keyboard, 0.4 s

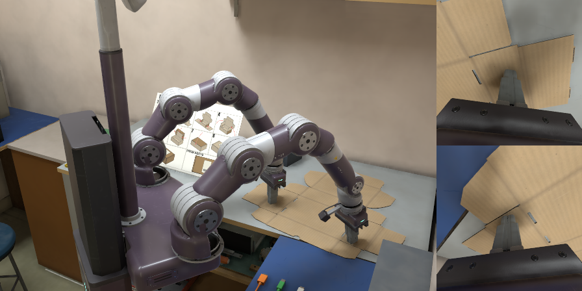R 413 856 1093, 19 98 10, -44 -1 90, 0. L 188 858 1319, 3 100 1, -43 0 90, 0. Camera 874, 0 44 90, 100 1 0

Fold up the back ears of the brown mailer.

R> a13 s11 z5 L> a2 s1
